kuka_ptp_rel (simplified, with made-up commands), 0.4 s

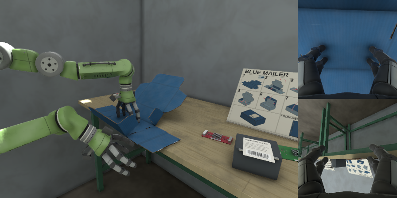R joints -17 -43 43 90 -27 -69 -8, 465 -240 791, 68 -43 -60, 54 84 0, 110, tips 18 -63 147, 18 63 147, -18 63 146, -18 -62 147. L joints -19 35 32 24 34 -108 -36, 627 14 817, 3 0 -100, 0 100 0, 110, tips 18 63 146, 18 -63 147, -18 -63 147, -18 63 146. Torso joints 683. Base. Camera 169 -699 1165, 62 74 -28, 77 -64 1

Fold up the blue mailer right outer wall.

R: PTP_REL {A1 1.84, A2 5.65, A3 -3.03, A4 -5.55, A5 -6.12, A6 7.02, A7 -0.28}
R: GRIP(110.2)
L: PTP_REL {A1 -0.01, A2 -0.10, A3 0.10, A4 0.05, A5 0.02, A6 -0.05, A7 0.04}
L: GRIP(108.5)
